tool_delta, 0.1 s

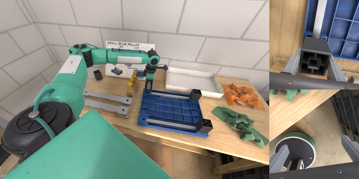R 604 379 75, 0 100 0, 78 0 -63, 110. L 103 517 552, 0 100 0, -19 0 -98, 49. Base. Head 39 46. Camera 1424, 0 72 70, 100 0 0

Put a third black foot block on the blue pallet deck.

R500500500 L499501506500500500490
